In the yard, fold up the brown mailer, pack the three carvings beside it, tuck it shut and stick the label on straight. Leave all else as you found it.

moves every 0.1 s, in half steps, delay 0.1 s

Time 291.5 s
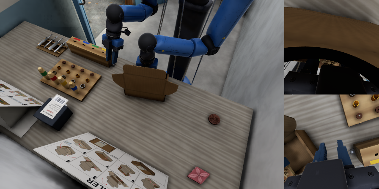C559 R458658393480593470418501557028e509634474 L504671375500600500402500521049e578635396

L502554501
L502552501
L502552501
L502550501
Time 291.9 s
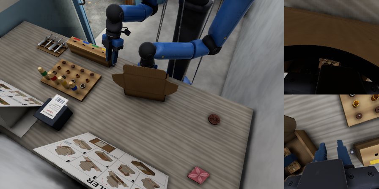C559 R458658393480593470418501557028e509634474 L505683375500600500402500521049e580635397

L502540501
L500528500
L500516500
L500508500500498500511
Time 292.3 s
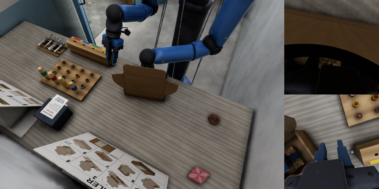C559 R458658393480593470418501557028e509634474 L505691375500600500402500521049e581635398

hold
hold
hold
hold
